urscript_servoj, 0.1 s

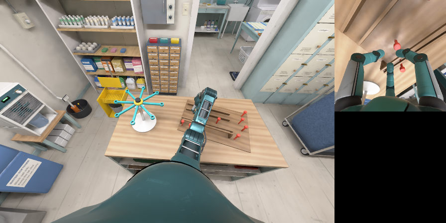R joints 22 43 69 15 -75 158, 628 -191 916, 0 1 -100, -100 -2 0, 32, tips 0 -25 153, 21 12 153, -21 12 152. Torso joints 673. Base. Head 3 52. Camera 105 4 1561, 62 4 -79, 6 -100 0
servoj([0.3843, 0.7538, 1.1968, 0.2687, -1.3040, 2.7570])
rq_move(199)
set_thumb([0.000, -0.025, 0.153])
set_index([0.021, 0.012, 0.153])
set_middle([-0.021, 0.012, 0.152])
set_torso([0.673])
set_base([0.000, 0.000, 0.0000])
set_head([0.0590, 0.9049])

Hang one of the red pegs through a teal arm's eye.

servoj([0.4798, 0.7974, 1.1208, 0.2083, -1.2509, 2.8374])
set_middle([-0.022, 0.012, 0.153])
set_base([0.000, 0.000, 0.0003])
set_head([0.0577, 0.9048])
